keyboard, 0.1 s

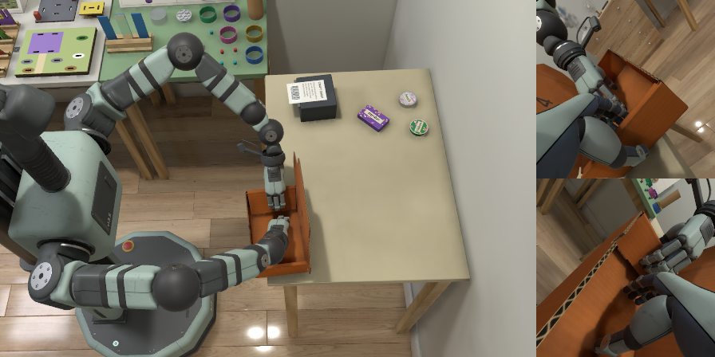R -43 1341 518, 14 99 -2, 5 1 100, 71, tips 12 -2 105, 18 81 105, 4 81 105, -11 81 102. L -59 1317 638, 1 100 -4, -9 4 100, 41, tips 13 -16 104, 17 -69 105, 3 -69 105, -11 -68 102. Base. Camera 2155, -5 88 47, 100 5 0

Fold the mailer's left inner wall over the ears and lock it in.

R> x1 L> w1 e1 x8 thumb 0 -1 0 middle 0 2 0
